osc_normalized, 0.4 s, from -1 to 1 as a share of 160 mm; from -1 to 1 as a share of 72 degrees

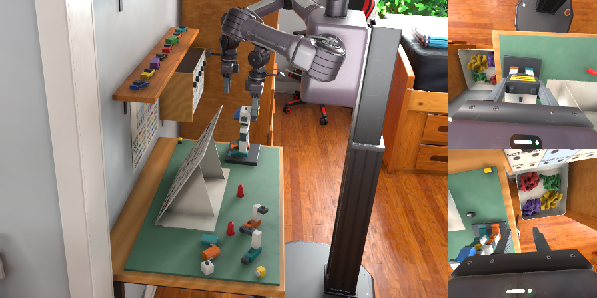R 457 -310 229, 0 0 -100, 5 -100 0, 44. L 310 -147 217, 0 0 -100, -5 100 0, 63. Base. Camera 94 1689 954, 16 -88 -45, -98 -20 4

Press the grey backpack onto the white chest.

[0.000, 0.000, 0.000, 0.000, 0.000, 0.000, 0.20, 0.012, -0.001, -0.019, 0.001, 0.001, -0.007, -0.04, 0.000, 0.000, 0.000]
